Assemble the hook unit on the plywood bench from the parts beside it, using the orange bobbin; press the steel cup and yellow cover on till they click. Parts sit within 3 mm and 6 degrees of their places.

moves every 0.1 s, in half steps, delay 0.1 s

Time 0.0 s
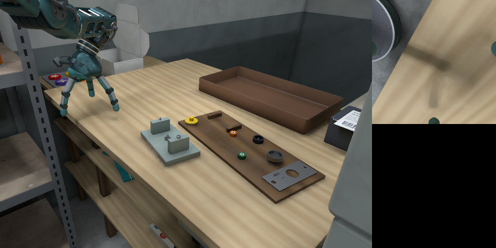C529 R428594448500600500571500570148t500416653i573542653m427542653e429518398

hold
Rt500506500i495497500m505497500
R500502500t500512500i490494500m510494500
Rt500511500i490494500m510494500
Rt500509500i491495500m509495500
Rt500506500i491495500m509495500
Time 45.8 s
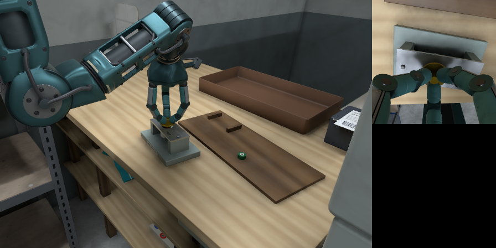C529 R490583407500600500517500401009t500487652i511506652m489506652e442545352

R500510500
R500514500
R500516500
R500520500
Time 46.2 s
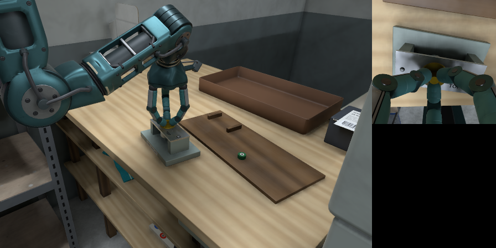C529 R490584407500600500517500401009t500488652i511506652m489506652e442545352

R500526500500500500500
R500530500
R500532500
hold
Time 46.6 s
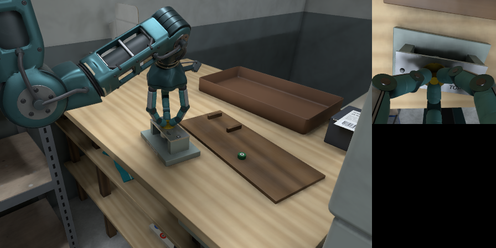C529 R490585407501600501517501401009t500488652i511506652m489506651e442545351

hold
R500524500
R500518500
R500514500
R500508500
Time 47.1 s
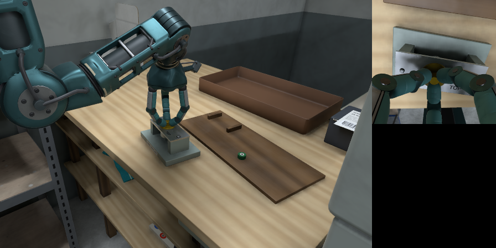C529 R490585407501600501517501401009t500488652i511506652m489506652e442545351

R500502500
R500498500t500505498i494496497m506497497
Rt500502499i498499499m502499499
R500498500t500499500i501500500m499500500
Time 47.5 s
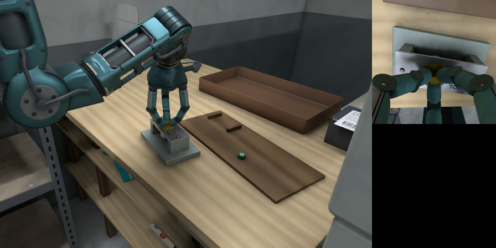C529 R490585407500600500517500401009t500487652i511507652m489506652e442545351

Ri501501500m499501500
Rt500498500i502501500m498501500
Rt500498499i502501499m498501499
Rt500497499
Rt500497500i502501500m498501500
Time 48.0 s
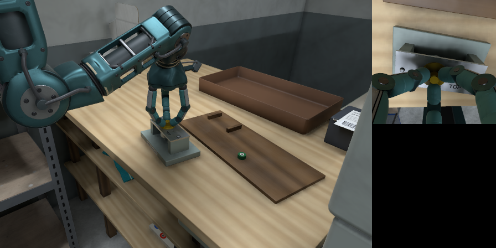C529 R490584407500600500517500401014t500485652i513508652m487508652e442545351

R500498500i502501501m498501501
R500486500m498501501
R500470500t500499501
R500452500
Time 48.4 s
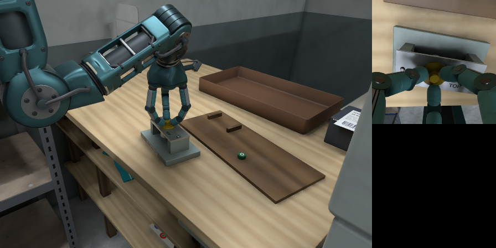C529 R490583407500600500517500401019t500482652i515509652m485509652e442545352

R500438500
R500430500
R500432500
R500444500
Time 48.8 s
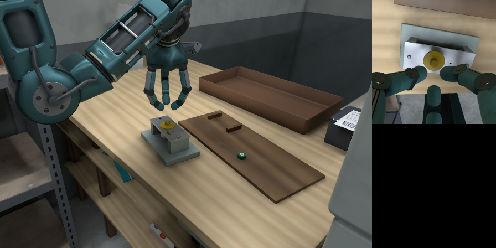C529 R490569407501600500517500401020t500481653i516509652m484509652e447544355

R500458500
R500478500
hold
R500500500
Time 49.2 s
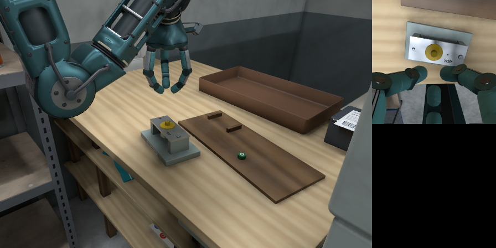C529 R490562407500600500517500401020t500481653i516509652m484509652e450544358

hold
hold
hold
hold
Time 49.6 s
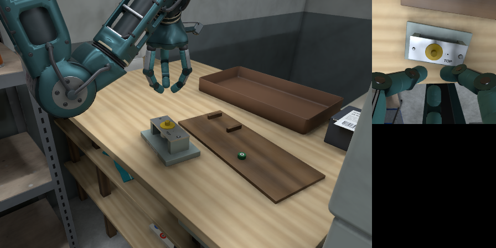C529 R490562407500600500517500401020t500481653i516509652m484509652e450544358

hold
hold
hold
hold
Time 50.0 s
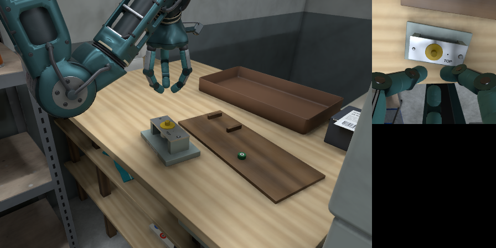C529 R490562407500600500517500401020t500481653i516509652m484509652e450544358

done
